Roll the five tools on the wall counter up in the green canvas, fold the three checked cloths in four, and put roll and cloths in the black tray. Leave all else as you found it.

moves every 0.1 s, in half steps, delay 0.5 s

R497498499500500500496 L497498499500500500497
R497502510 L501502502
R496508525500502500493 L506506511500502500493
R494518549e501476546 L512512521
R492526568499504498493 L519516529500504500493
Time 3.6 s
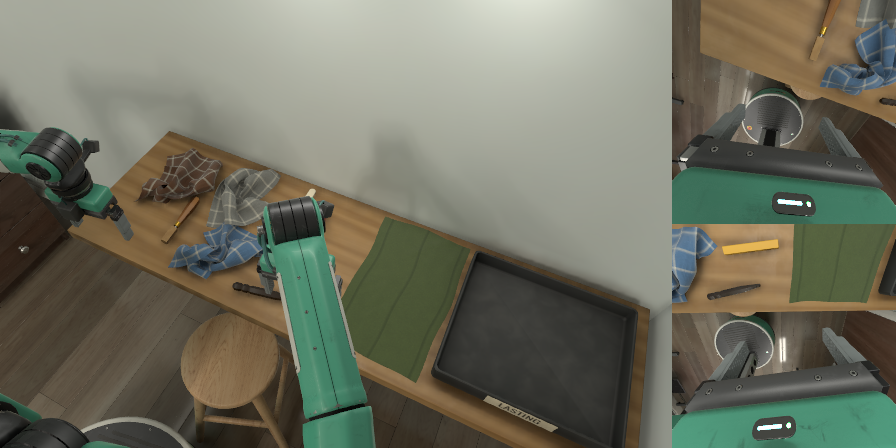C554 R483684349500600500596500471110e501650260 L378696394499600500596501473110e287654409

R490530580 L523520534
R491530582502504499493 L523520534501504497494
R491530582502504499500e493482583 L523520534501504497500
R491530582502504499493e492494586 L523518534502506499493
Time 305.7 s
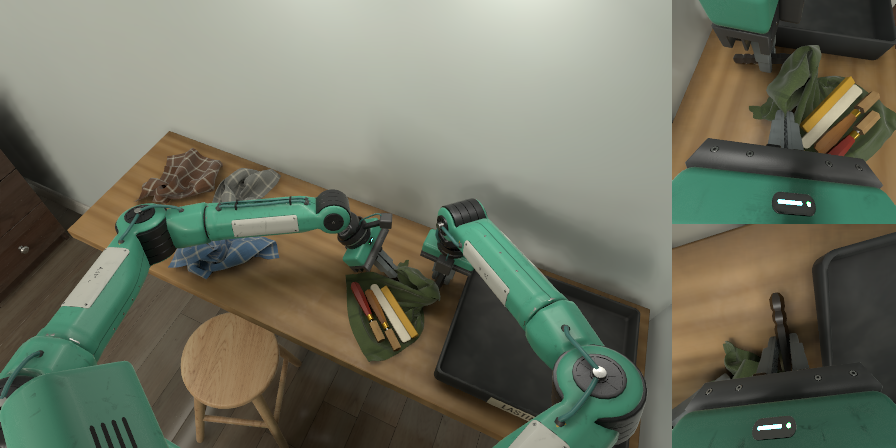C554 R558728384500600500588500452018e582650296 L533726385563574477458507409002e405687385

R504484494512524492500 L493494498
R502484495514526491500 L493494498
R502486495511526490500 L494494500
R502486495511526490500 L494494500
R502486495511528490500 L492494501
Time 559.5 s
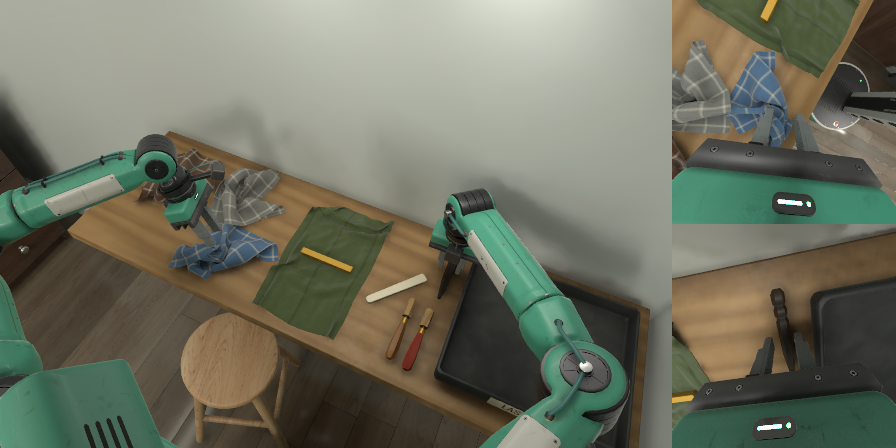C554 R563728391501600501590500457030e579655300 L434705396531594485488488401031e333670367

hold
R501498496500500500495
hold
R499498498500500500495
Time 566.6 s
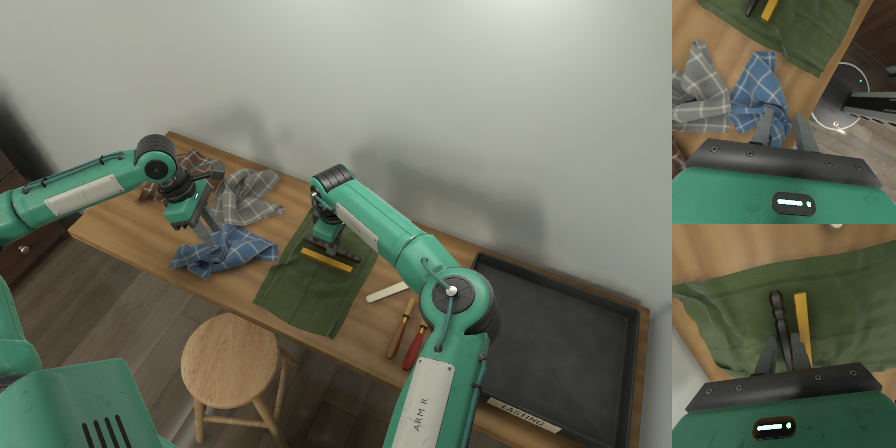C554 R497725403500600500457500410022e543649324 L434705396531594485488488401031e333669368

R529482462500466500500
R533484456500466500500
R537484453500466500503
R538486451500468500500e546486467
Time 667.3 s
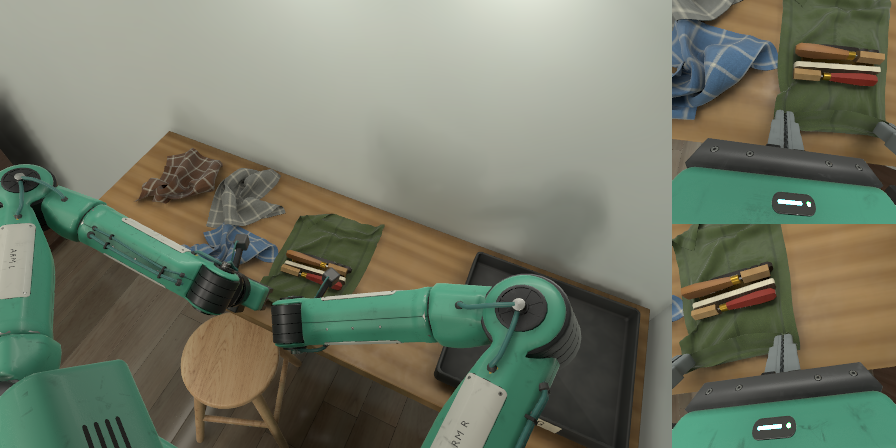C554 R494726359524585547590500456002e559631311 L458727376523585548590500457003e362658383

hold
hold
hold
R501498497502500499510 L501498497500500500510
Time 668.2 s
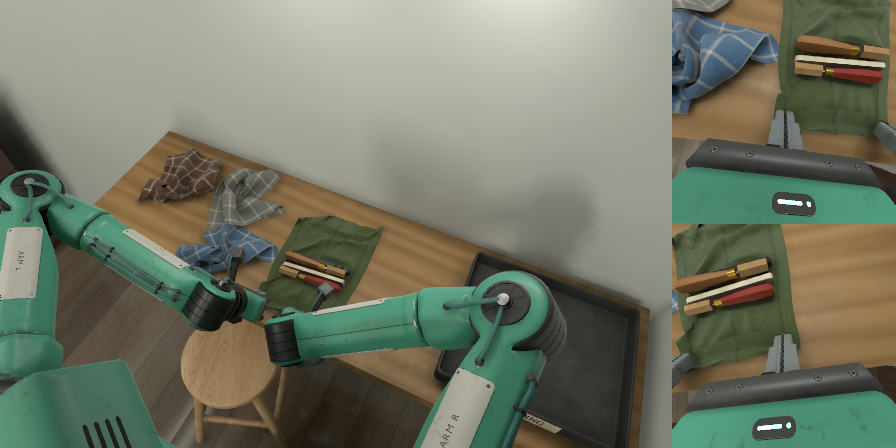C554 R493729357525582551590499456006e556634314 L458730374524582552590501456004e363662384

R499498498
hold
R501500496500500500508 L501498497500500500507
R501500496 L501498496
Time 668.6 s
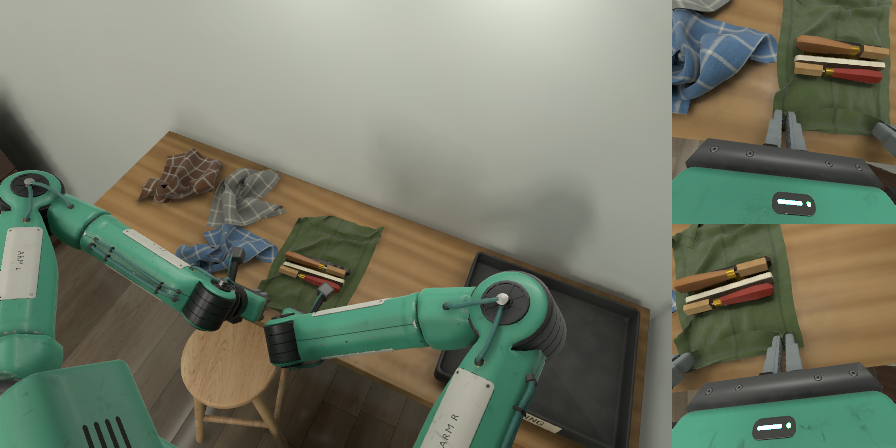C554 R493729357526582551590499456008e556634314 L458730374525582552590500456008e363662384

hold
hold
hold
hold
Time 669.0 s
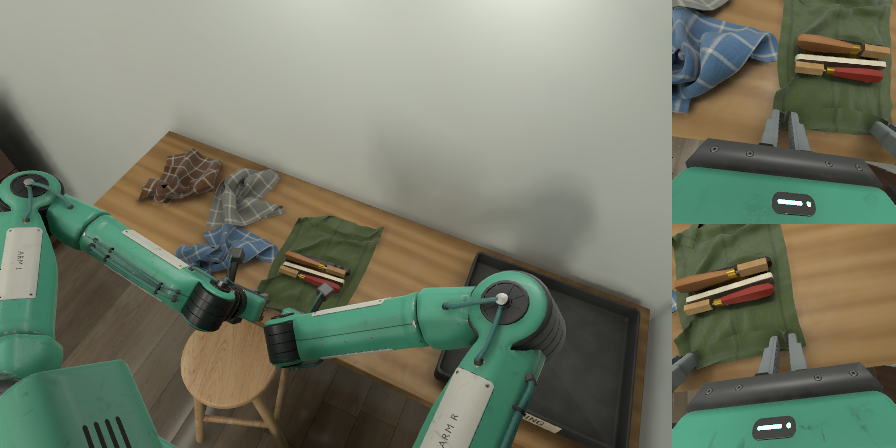C554 R493729357526582551590499456022e556634314 L458730374525582552590500456022e362663383

hold
hold
hold
hold
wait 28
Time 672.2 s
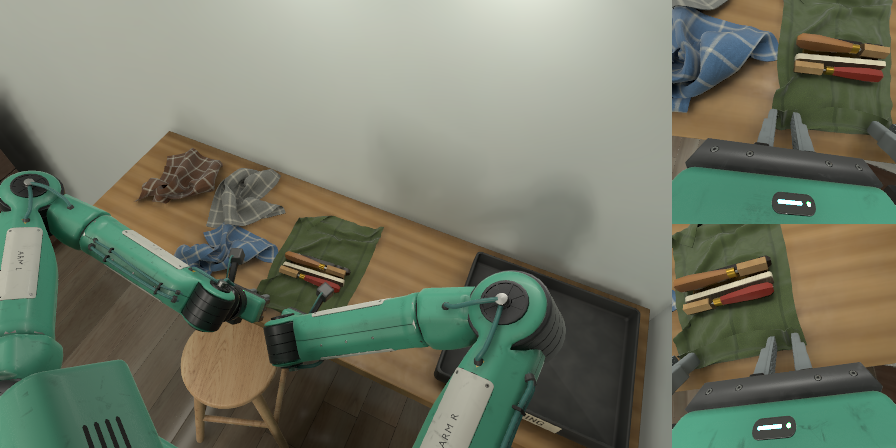C554 R493729357526582551590499456023e556634314 L457730374525582552590500456022e362663383

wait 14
R499486490498500501500 L497486491498500501500
R495472480495500504500 L492474484494500502503
R493460475491500505500 L486460479491500505500
R493456475489502506506 L484456478490502508500e485466495
R495460485491510510500 L488460485490510508500e482464491
R499470496492520513510 L491470493493520509500e471470489
R503476508493526515500 L490476501493528509500e464478483
R505480513493530515505 L489482504493530511503e464484483
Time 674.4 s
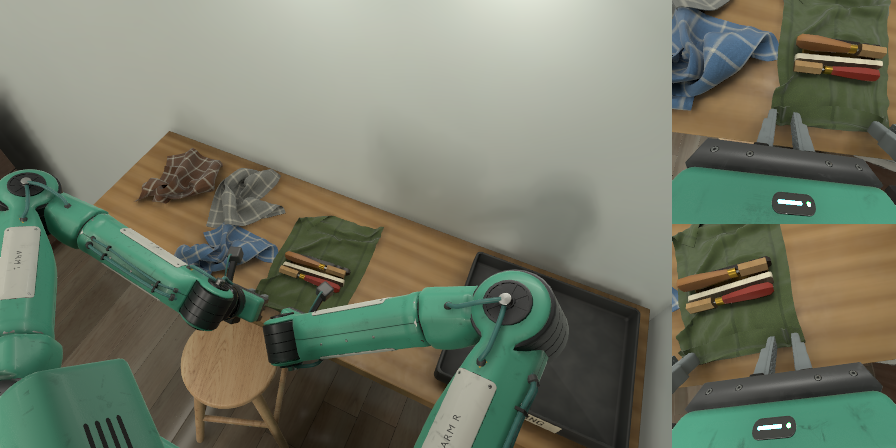C554 R492727355525583550590499456023e556632313 L457728372524583550590500456025e362661383

R505480520495532517500 L487480507495530510500e464484483
R507484525495530517505 L486484507495530510500
R506484530495530517500 L484484508493530511500
R505484532495530515504 L484486508493532511500
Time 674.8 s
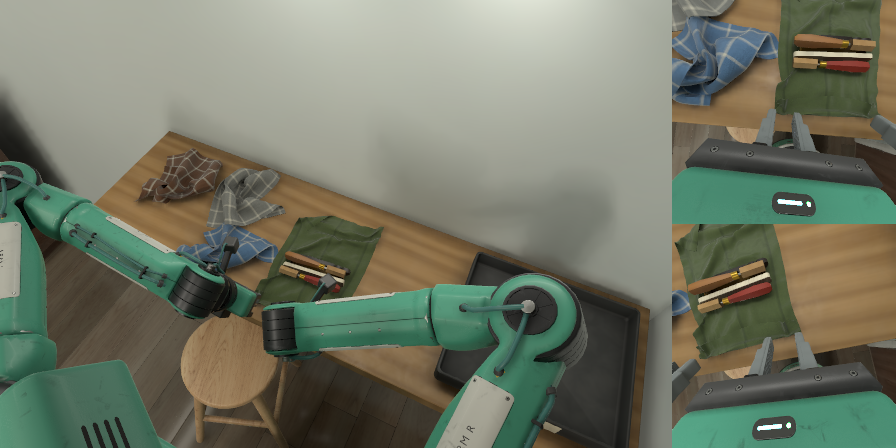C554 R491719352522588542587502450033e559628310 L454720370523588542586502450025e357654381

R506488534495530515500 L484488510494532508500
R506490536495530517505 L482490510495532510500
R506492534495530517500 L482490510493530511500
R506492534495530517505e496514508 L484490510493530511503
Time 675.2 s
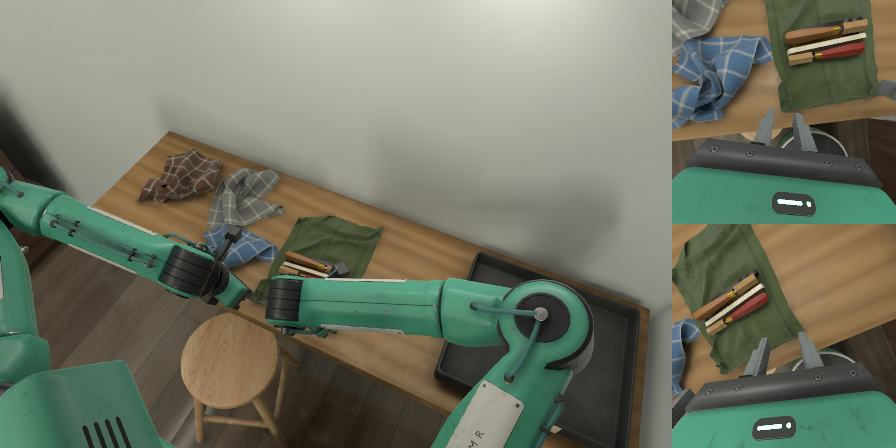C554 R492715357520592533573509432043e562629308 L451716371525591533573505432028e349651377

R503496533495530515500 L484492510495532510500
R502498531496532512504 L484492508496532508500
R502498529495532510500 L486492507498532505500e488498491
R501498527494534508505 L488492508498534505500e489496493
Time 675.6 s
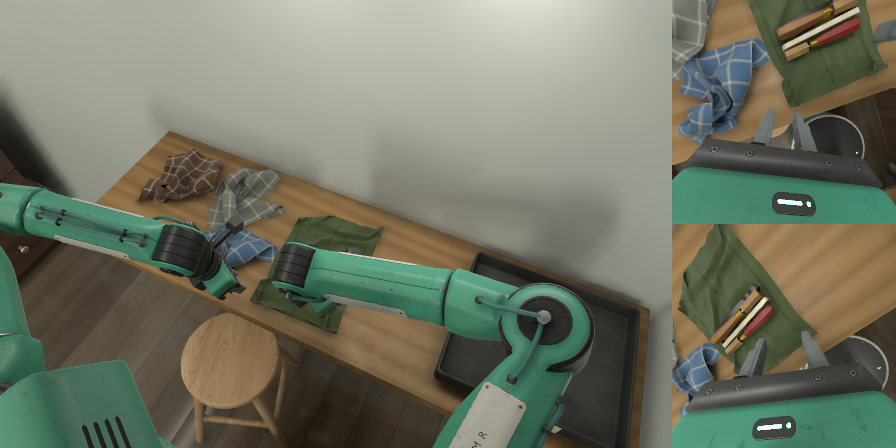C554 R493713364516595525555513417052e563632309 L447714374524594523555506417028e343650374

R501500527496534508500 L490492508499534503500e491496493
R499502528496534508504 L490492508499534503500e492502494
R497502529496532508500 L490494508499534503500
R497502529494532506505 L491494510499536503500
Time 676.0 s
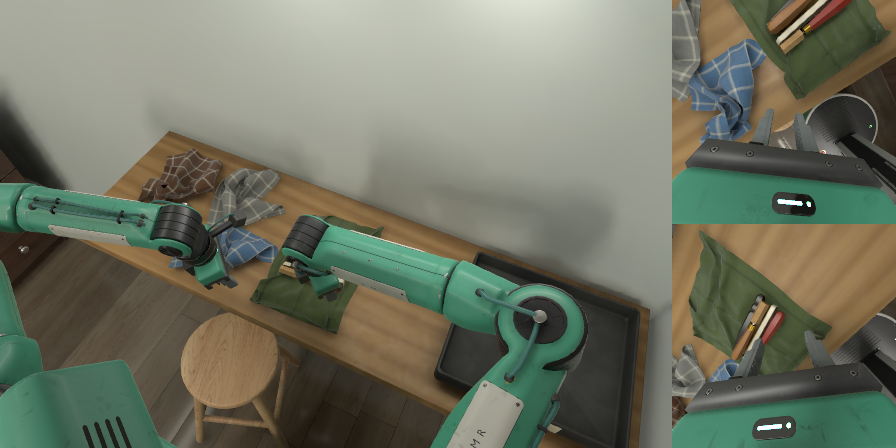C554 R493712373510598517530513406061e561636311 L443712376522597512532505405031e338650371

R497504529494532506500 L491494510499534503500
R496506531496534506505 L489494510499534503500
R495508529496534508500 L490494508498534501500
R495508529496532508503 L491494510498534501500
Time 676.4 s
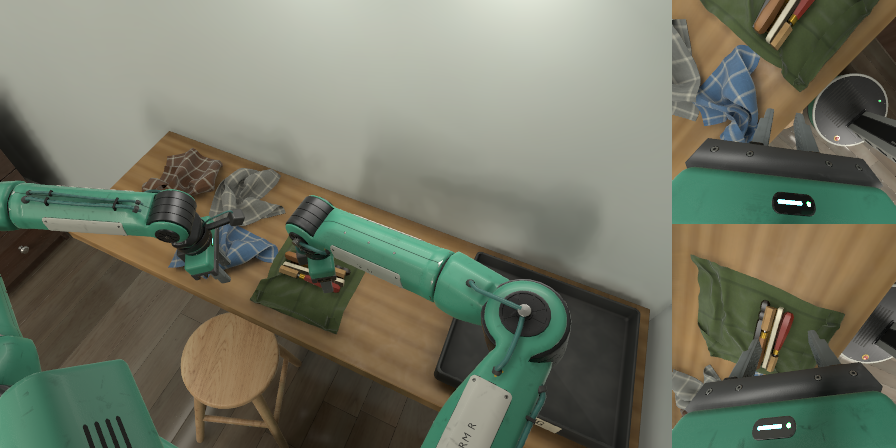C554 R493712379508599511505510401070e558638314 L441711379522597505507504400031e336650369

R495508527496530506500 L492496507499530503500
R495508523496526506500 L494498506499526503500
R497506516497520503500 L495498504499520503500
R497504510499514503500 L497498503500514500500
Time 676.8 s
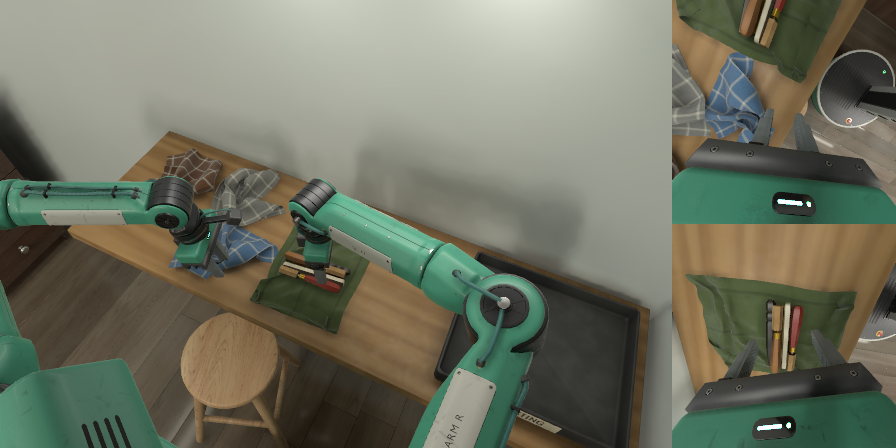C554 R492714385506600505484506402080e554641317 L439710381521598499484502401031e335651369

R499502504 L498498501500508500500
L499498498
hold
hold
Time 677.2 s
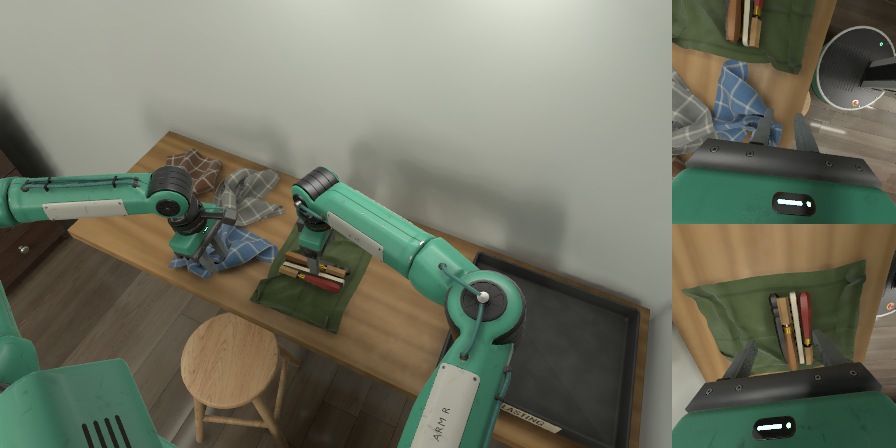C554 R491716392502600501462501407083e550644321 L437710383519598493463501407031e335651369

hold
hold
R492504490500498500500
R485514482500494500500
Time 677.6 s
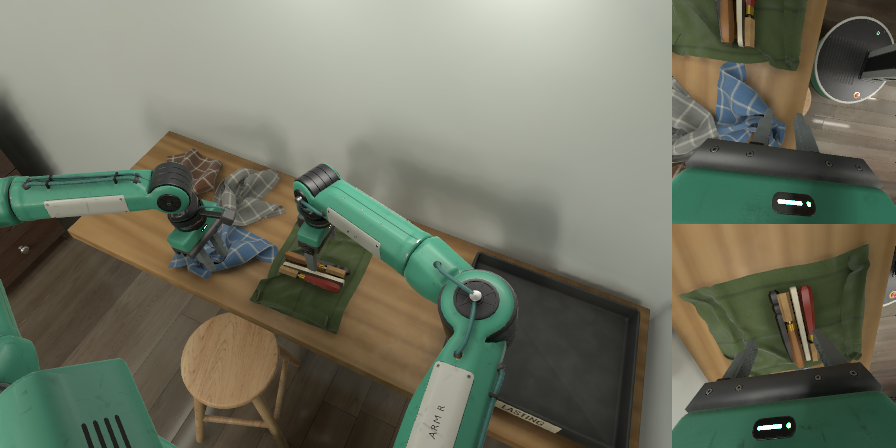C554 R490717393501600500457500410083e548646322 L436710384518598491456500410031e335652369

R479524478500490500500
R481532477500488500500
R488536485
R495536493
R501532497
R501528497
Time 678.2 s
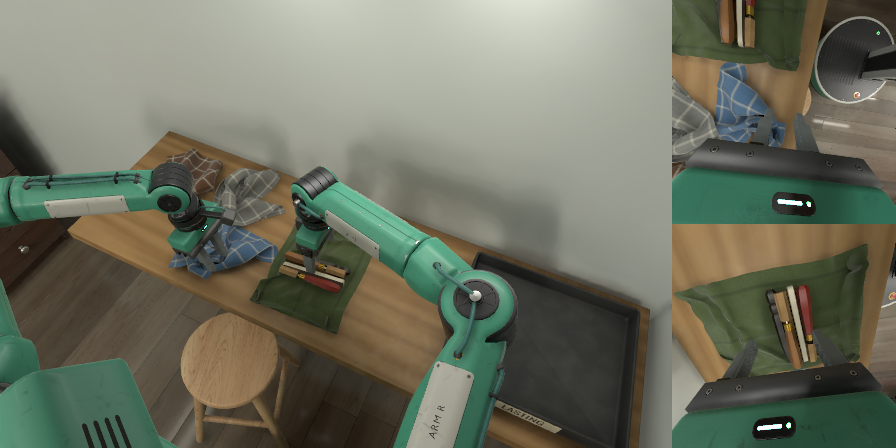C554 R489718392501600500458500409083e548646322 L436710384518598491457500410031e335652369

R501522496
R501514497
R501506497
hold
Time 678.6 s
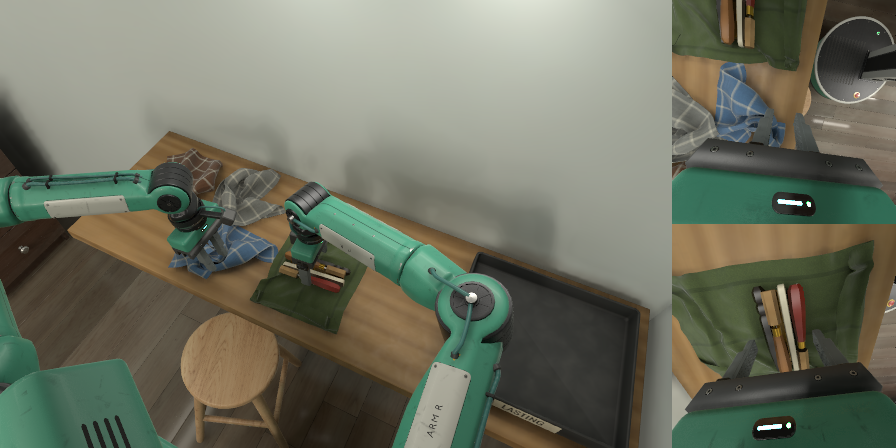C554 R486726389501600500463500407083e548651322 L436710384519598491457500410031e335652369

hold
hold
R501498497500500500497
hold
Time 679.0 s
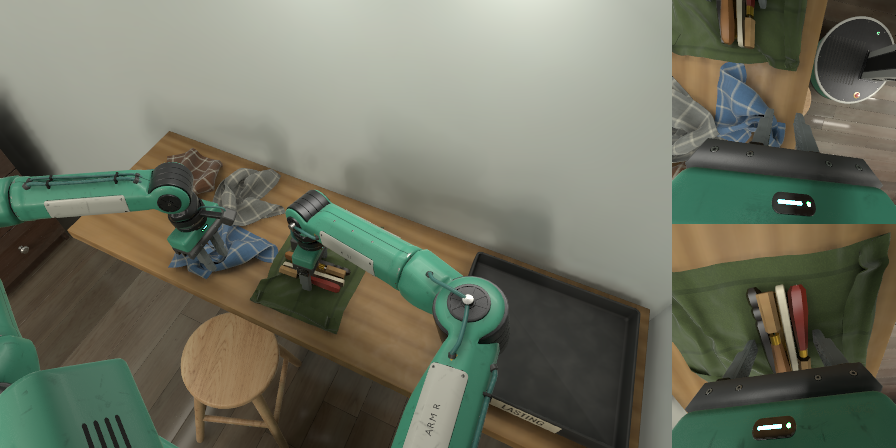C554 R486731389501600500463500407083e548653323 L436710384519598491457500410031e335652369

hold
hold
hold
hold
hold
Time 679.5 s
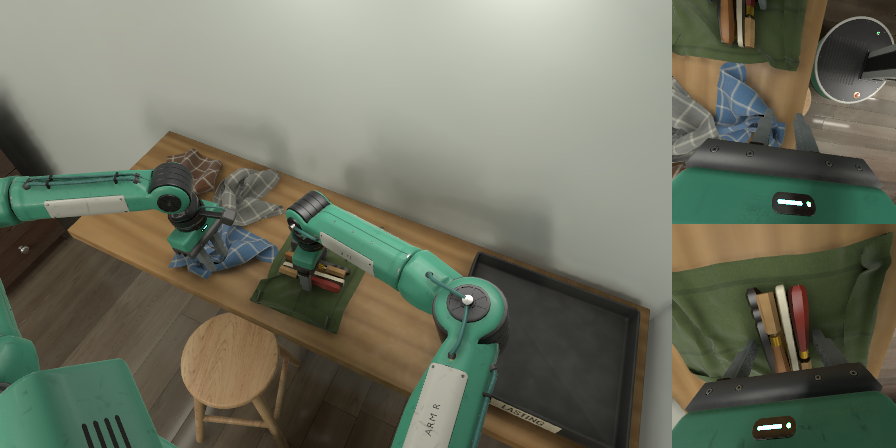C554 R486731389501600500463500407080e548653323 L436710384519598491457500410031e335652369

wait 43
R499498498500500500497
hold
hold
R501498497500500500497
hold
hold
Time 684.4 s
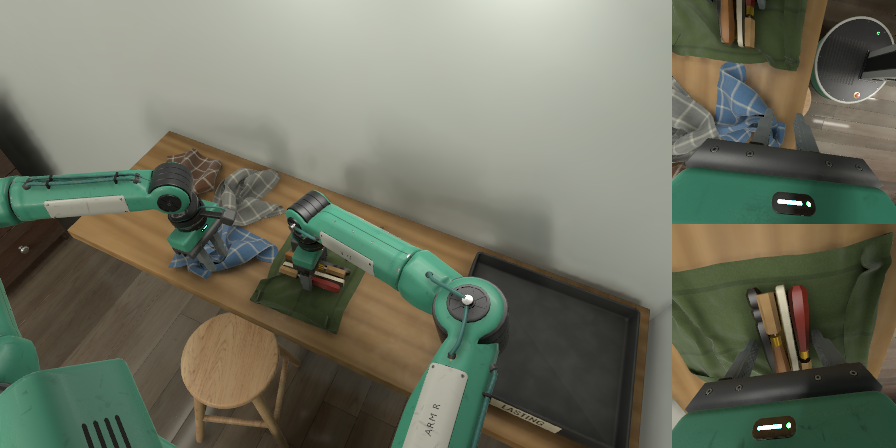C554 R486731389501600499463500407080e548653323 L436710384519598491457500410031e335652369

R501498496503500501497
hold
R501496497500500500497
hold
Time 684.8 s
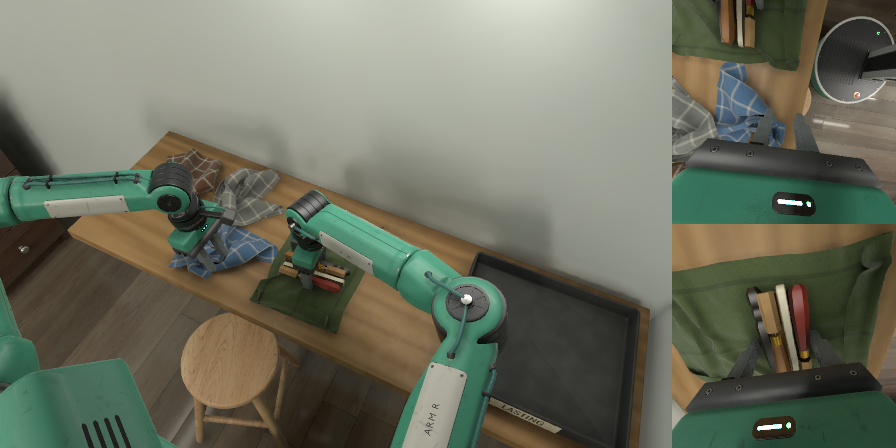C554 R486731389501600499463500407074e548653323 L436710384519598491457500410031e335652369

R501498497500500500497
hold
R501498497500500500497
hold
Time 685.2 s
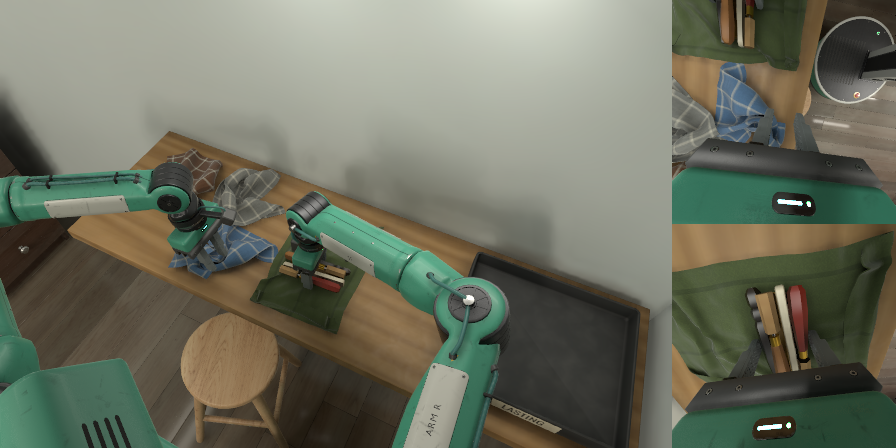C554 R486731389501600500463500407068e548653323 L436710384518598491457500410031e335652369

hold
hold
hold
hold
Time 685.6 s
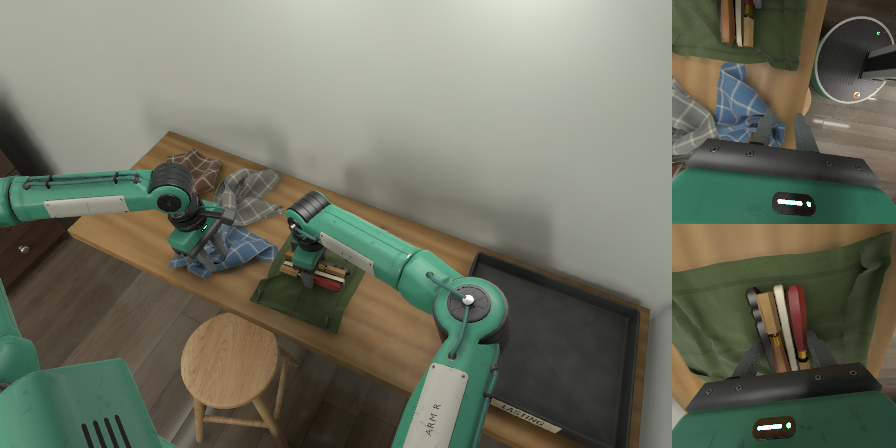C554 R486731389501600500463500407064e548653323 L436710384519598491457500410031e335652369

hold
hold
hold
hold
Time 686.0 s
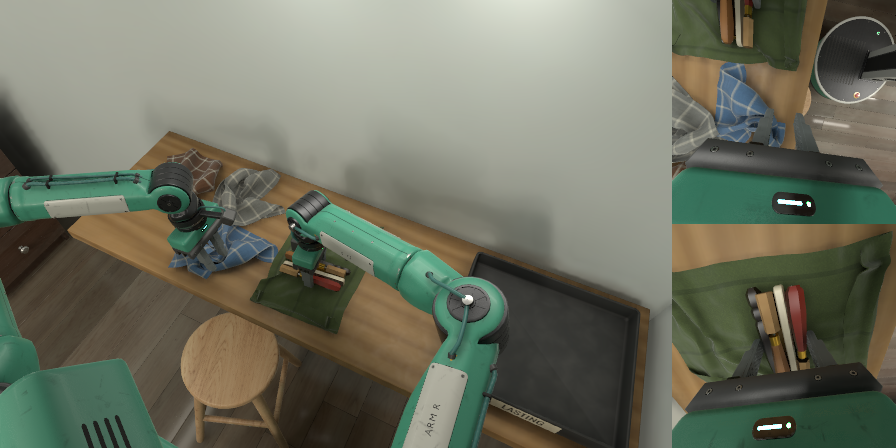C554 R486731389501600500463500407064e548653323 L436710384519598491457500410031e335652369

hold
hold
hold
hold
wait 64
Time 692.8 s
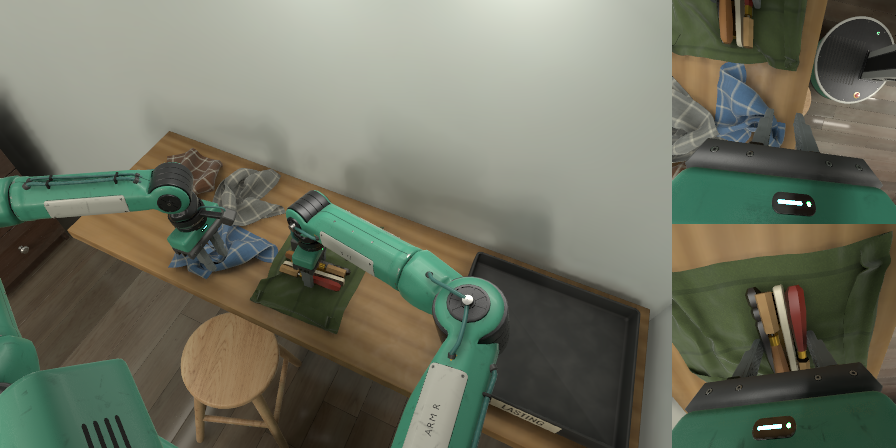C554 R486731389501600500463500407064e548653323 L436710384519598491457500410031e335652369

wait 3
R501496497
R501494496e496496501
R500494494e496494501 Le503492501
R497494491
R495496485
R493498481
R493498479
R493496479
R493496479
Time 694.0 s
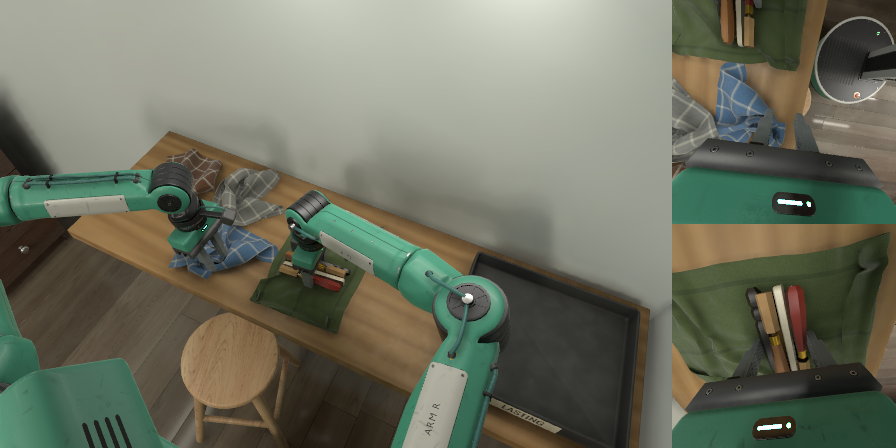C554 R486730389501600499463500407064e548652323 L436710384519598491457500410031e335651369

R494498483
R495500487
R497502492
hold
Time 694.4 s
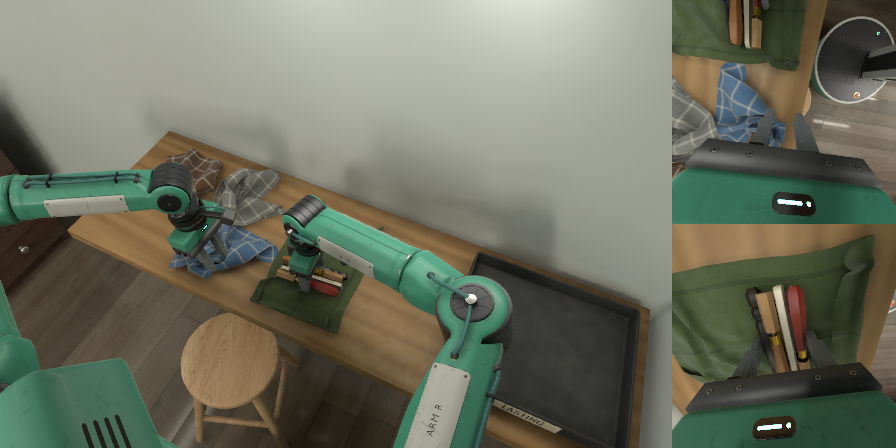C554 R484730385501600500463500407064e549651322 L436710384519598491457500410031e335651369

R499502496
hold
hold
hold
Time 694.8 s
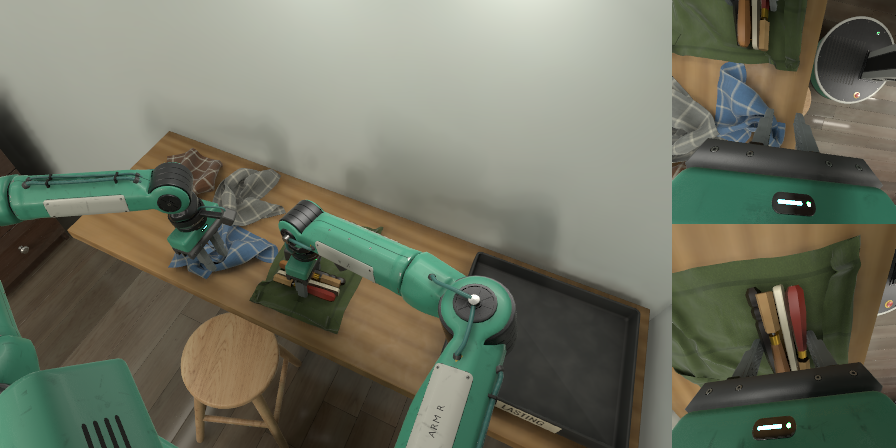C554 R483730382501600500463500407064e549650322 L436710384519598491457500410031e335651369

hold
hold
R501498497500500500504
hold
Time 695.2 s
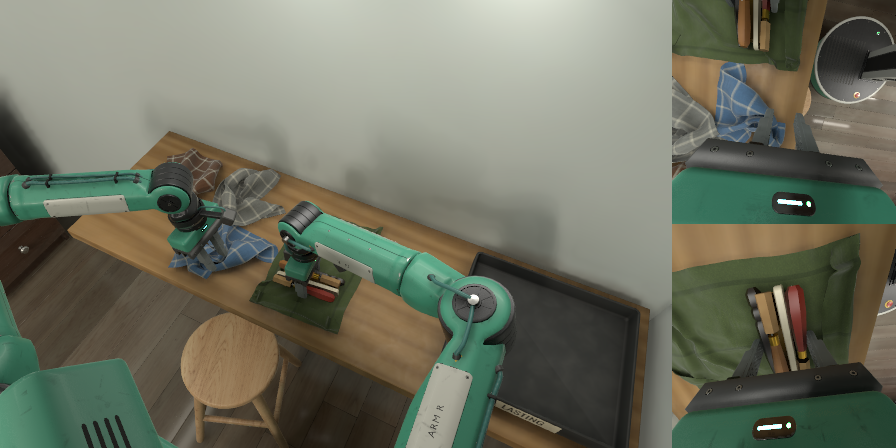C554 R483731382501600499463500407064e549650322 L436710384519598491457500410031e335651369

hold
hold
R501498497500500500507
hold
hold
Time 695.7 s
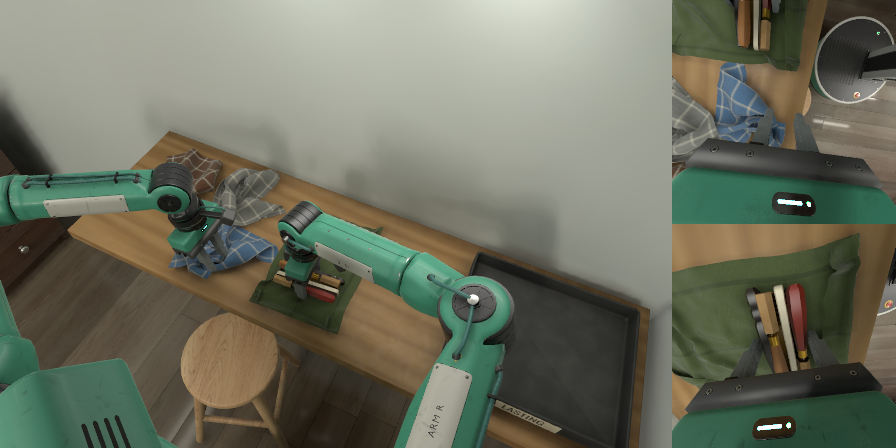C554 R483731382501600499463500407068e549651322 L436710384519598491457500410031e335651369

hold
hold
hold
hold
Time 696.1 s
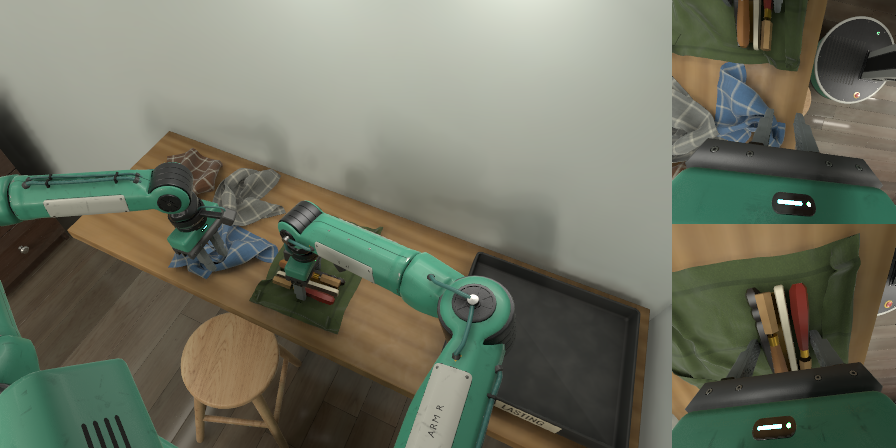C554 R483731382501600499463500407075e549651322 L436710384519598491457500410031e335651369

hold
hold
hold
hold
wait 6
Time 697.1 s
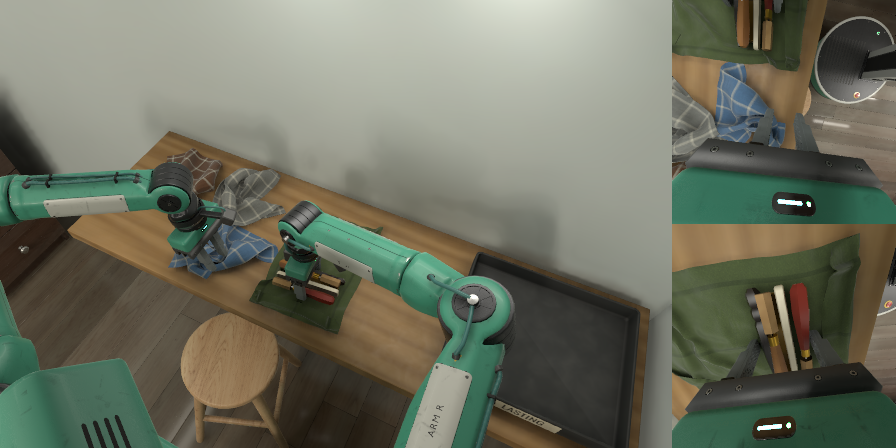C554 R483731382501600499463500407075e549651322 L436710384519598491457500410031e335651369

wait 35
R501490497
R501480497
R501468497
R501462497
R501460497
R501466496
R499474498
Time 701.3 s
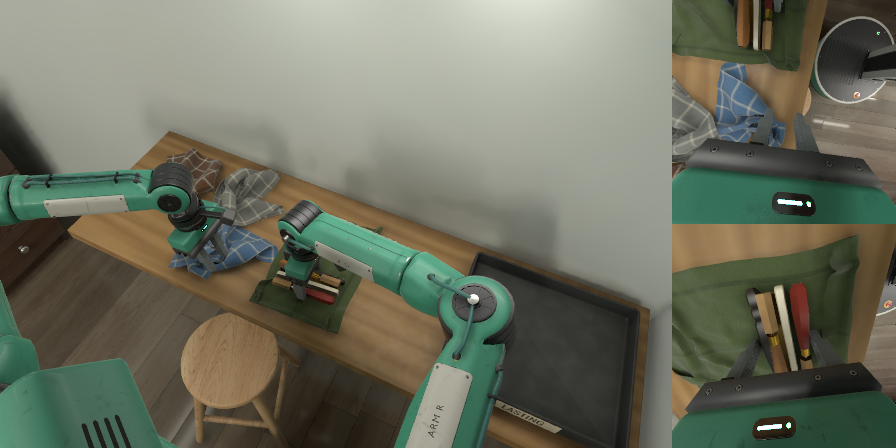C554 R483729382501600499463500407075e549650322 L436710384519598491457500410031e335651369

R499480498
hold
hold
hold
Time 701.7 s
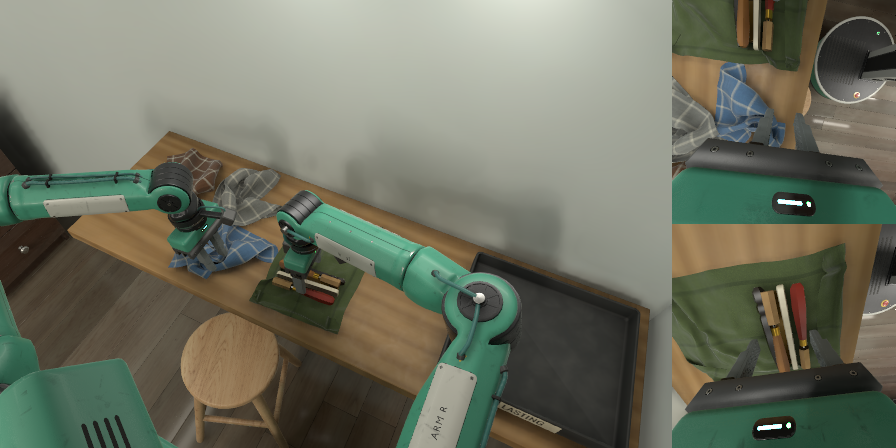C554 R483723382501600499463500407075e550647321 L436710384519598491457500410031e335651369

R501498497
R503498497503498501497
R504496492503494501500 L503498497501494502500
R508494487500488500496 L506500494499486503500
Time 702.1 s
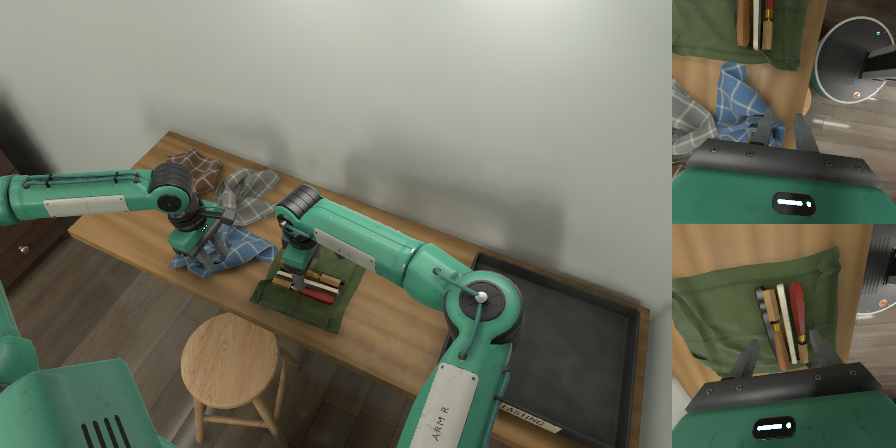C554 R483720382501600499463500407075e550645321 L436710384519598491457500410031e335651369

R512490481500478500500 L509502490499476504500
R515490478500472500495 L511504490498470505500
R515490476500470500500 L513504489498468505500
R515492476498470501495 L513504489496466506500
R515492476498470501500 L513504489496466508500
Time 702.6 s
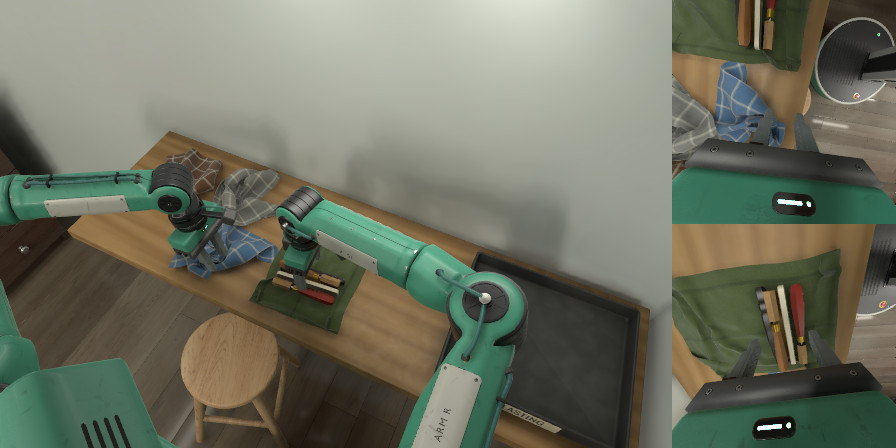C554 R483719382501600500466500406068e551645320 L437710384518598491459499409031e336651369

R513494476500468500496 L514506491498466507500
R513494476500468500500 L516506490498466507500e526490514
R513496476500470500495 L513506489498466505497e523490511
R513496476500470500500 L513506489498468505500
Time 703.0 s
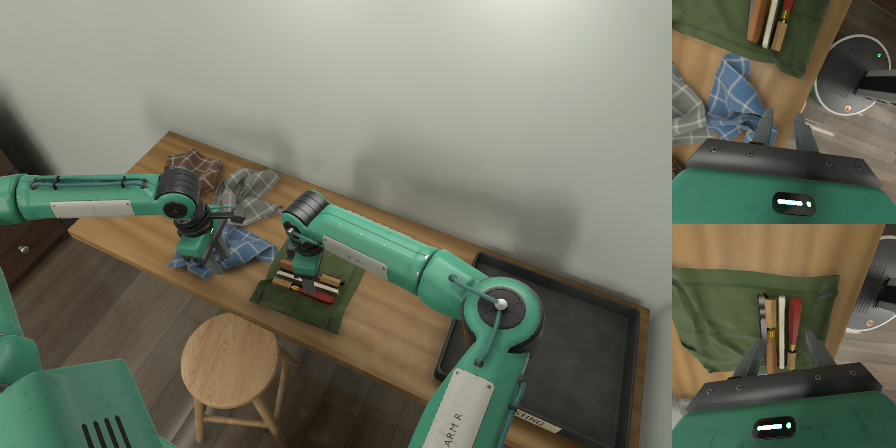C554 R487717377501600500488500401058e556644317 L439711382516599493483496401031e339650371

R511496477500470500496e515496488 L513506489498468505500
R509496478499470498500 L515508488498466505500
R510498480499470498497 L516508490498466505500
R510500480500468500500 L514508491498468505500
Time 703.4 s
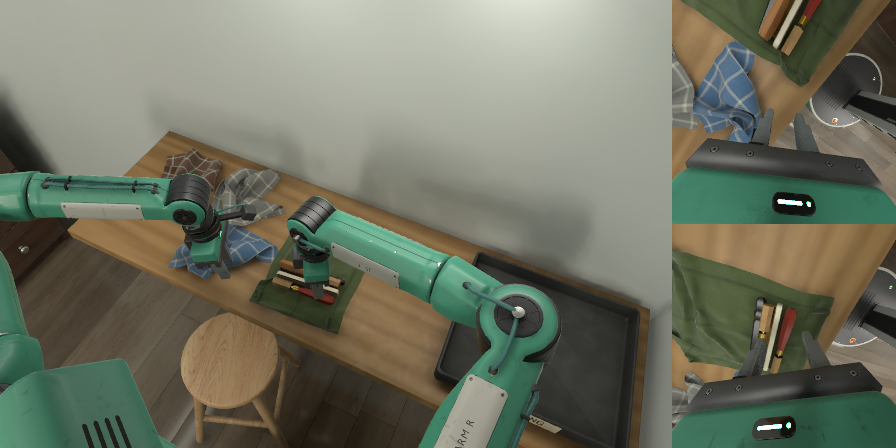C554 R489717373500600500508500400049e559644315 L442713381513599495505494400028e342649373

R510500480498466501497 L516508490499468504500
R509502478498466501500 L516508490500466506500
R507504478500466500497 L516508490500466506500e530490513
R507506478500466500500 L516510490501466504500
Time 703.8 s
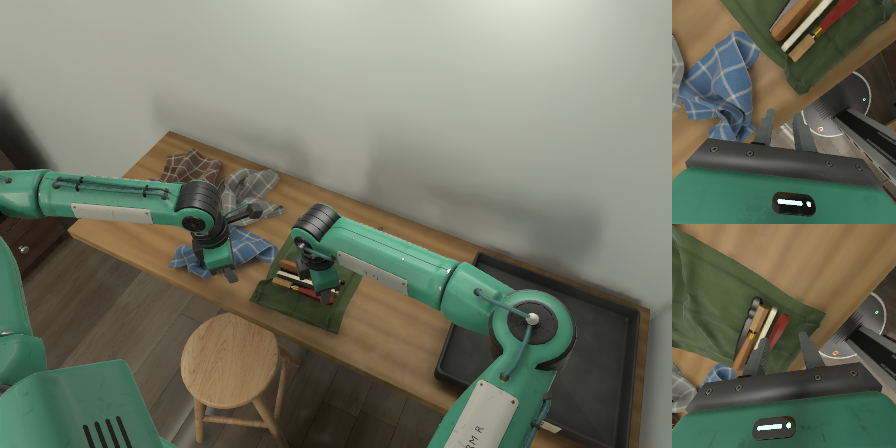C554 R491716369501600500530500405042e563643312 L445715379510599496530493405028e346648375

R505508479500466500497 L515510488501466504500
R506510481500466500500 L515512488499466504500
R506510481500468500497 L516510490499466504500
R506510481498468501500 L518512490501466504500
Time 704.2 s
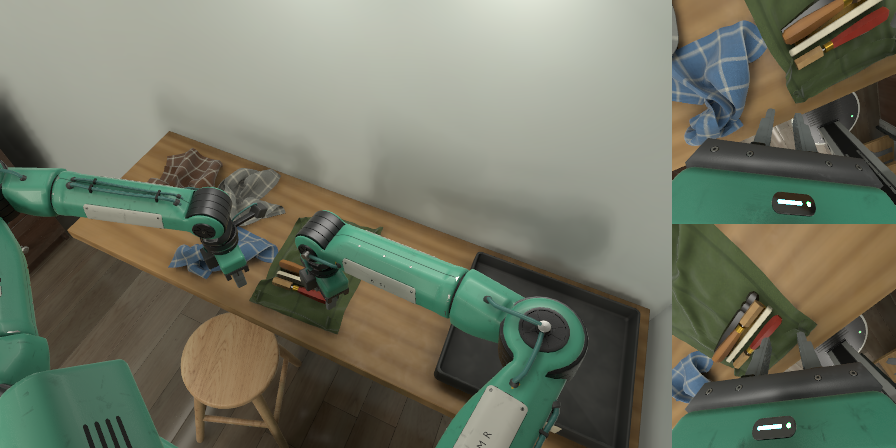C554 R493717365501600500552499415036e566644310 L448717377506600497552494415028e351647378

R506512481500466500500 L518512490501466504500
R505512483500470500500 L515510488499470504500e533496510
R503510484500474500497 L512508492499474504500
R502508487500480500500 L510506492501480502500
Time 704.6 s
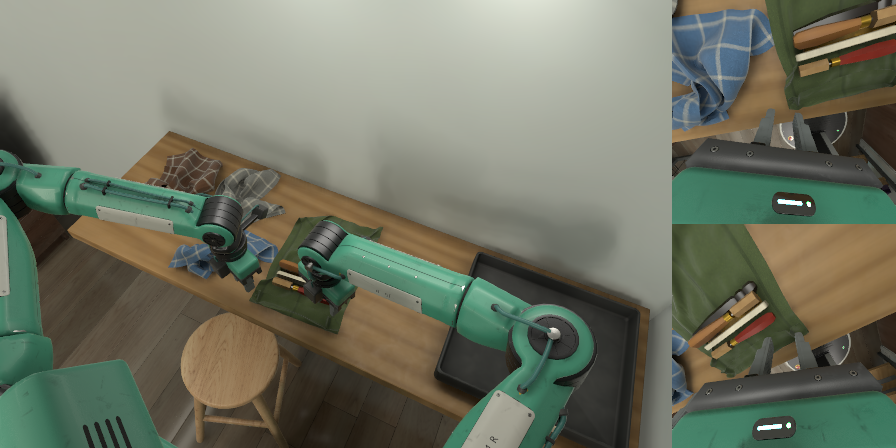C554 R494719361501600500572499431030e568645308 L451720376504600499572497430028e357646380

R501506491500486500500 L506506494501486502500
hold
R501498496500498500500 L501500497
hold
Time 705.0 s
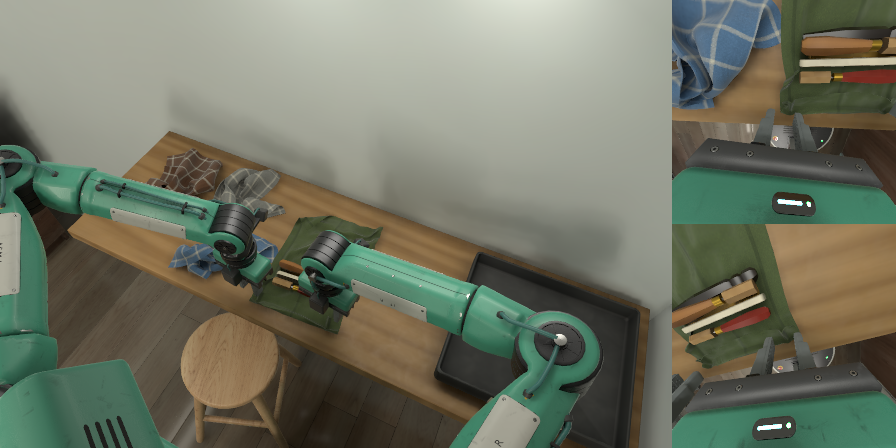C554 R495722358501600500586499448027e571647307 L454722374501600500586499449028e363646382

R499498498
R499500498
R500508500 L502508499
R503518501 L504518501
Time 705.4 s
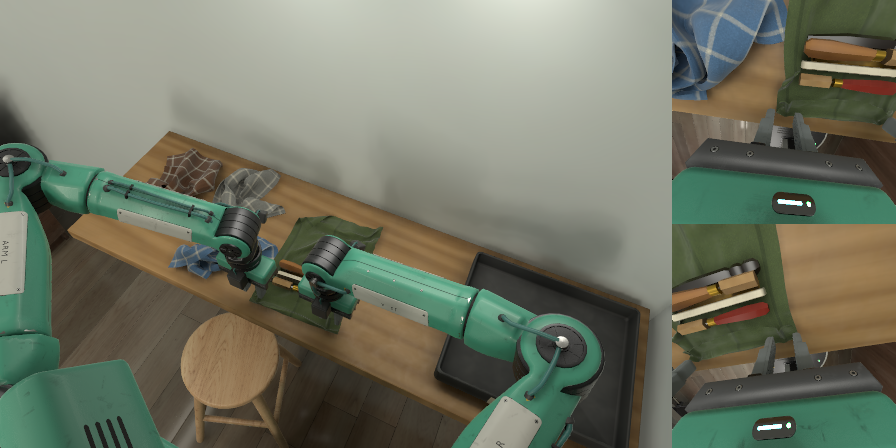C554 R496723357501600500590499456027e571649306 L455724373499600500590501457028e366646383

R501524502 L507524502
R501526502 L506526500
R500524500e494508506 L504522499
R501520497e499508503 L501518497
R501512496 L499512498
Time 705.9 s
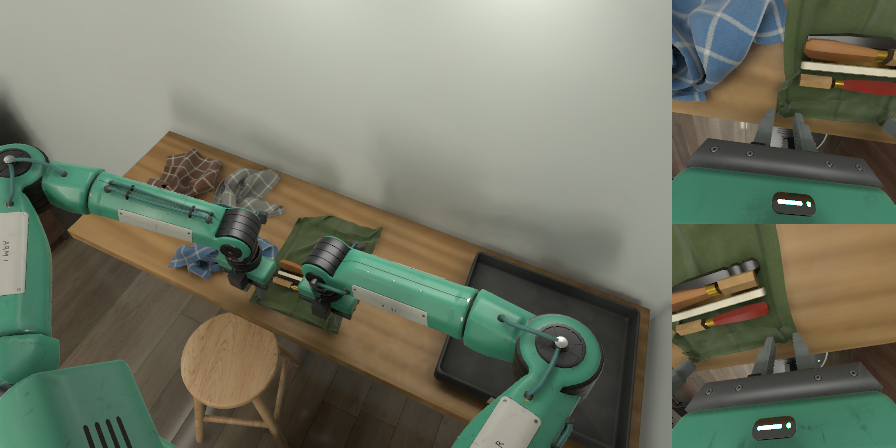C554 R496725357501600500590499456027e571650307 L456726374499600500590501456028e366647383

R501508496 L499510496
L501504497500500500497
L501500497500500500496
R501500497 L499498498500500500509
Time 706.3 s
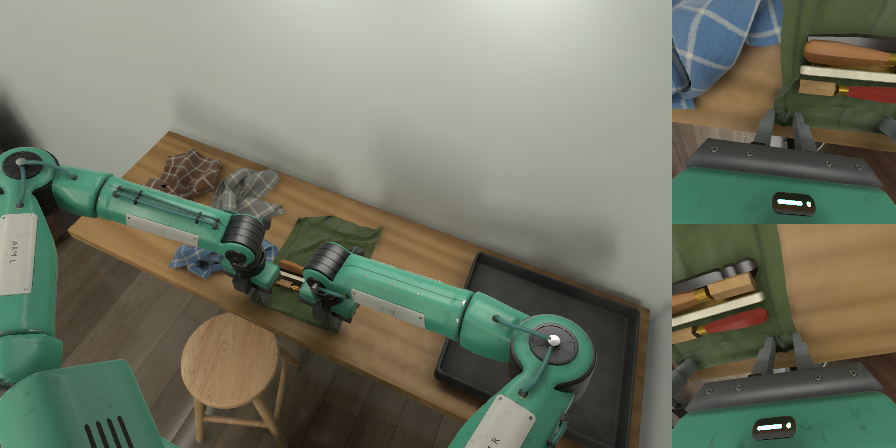C554 R496730358501600500590499456027e571651308 L456730374499600500590501456028e368649384

L499500498
hold
hold
hold
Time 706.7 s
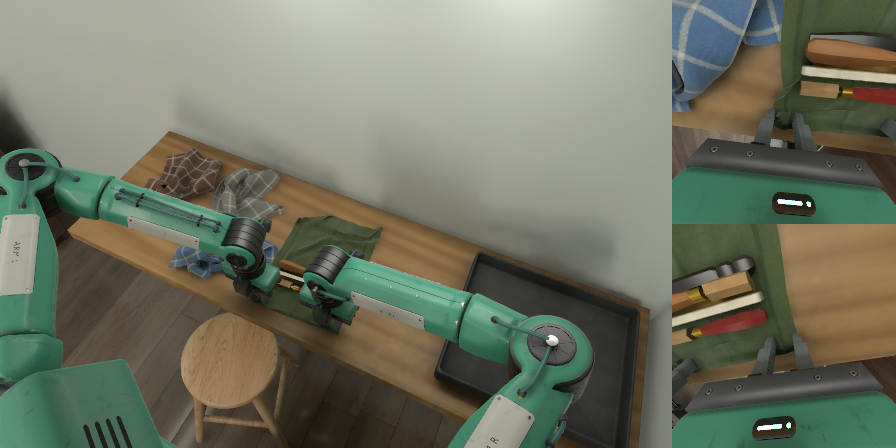C554 R496731357501600500590499456027e571652308 L456732374499600500590501456027e368650384

hold
R499500498500500500497 L501498497500500500495
R497500499500500500495
L503498497502500499495
R497500499500500500497
L501498497500500500500
R499500498500500500495 L501500497500500500496
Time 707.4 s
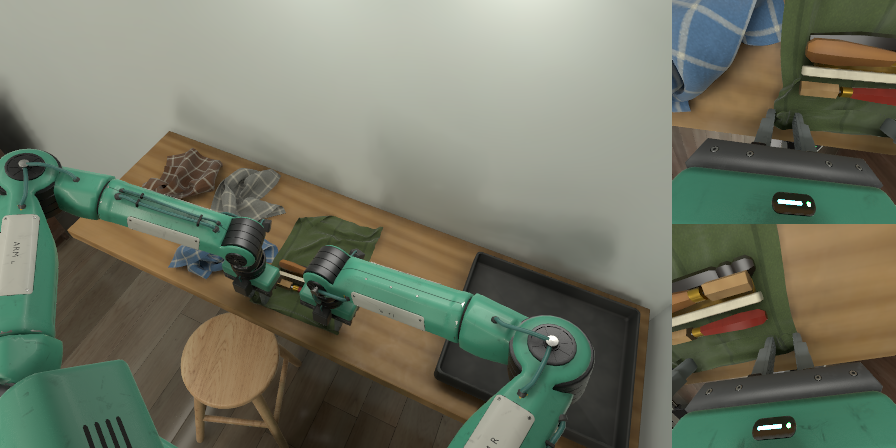C554 R496731357501600500590499456027e571652308 L456732374500600500590500456027e368650384

hold
R500500500
R498500501500500500496 L501498497500500500496
L503498497
